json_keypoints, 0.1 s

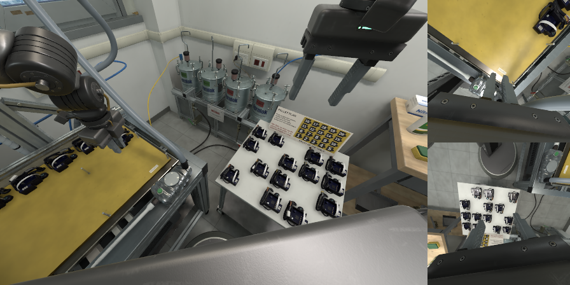R 330 -240 1309, 0 0 -100, 42 91 0, 62. L 466 256 1075, 4 8 -100, 94 -34 1, 14. Base. Head -9 51. Camera 125 -12 1464, 62 -10 -78, -17 -99 0
{"right": {"points": [330.0, -239.3, 1428.8, 312.5, -276.5, 1308.9, 346.8, -202.5, 1308.7]}, "left": {"points": [460.7, 246.5, 1194.1, 481.7, 250.7, 1074.8, 449.6, 262.2, 1074.4]}, "base": [0.0, 0.0, 0.000], "head": [-0.166, 0.895]}

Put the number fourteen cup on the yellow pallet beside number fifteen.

{"right": {"points": [329.8, -239.6, 1428.8, 312.3, -276.7, 1308.9, 346.7, -202.7, 1308.8]}, "left": {"points": [446.1, 175.5, 1210.5, 465.2, 181.1, 1090.9, 432.1, 188.9, 1090.8]}, "head": [-0.168, 0.894]}
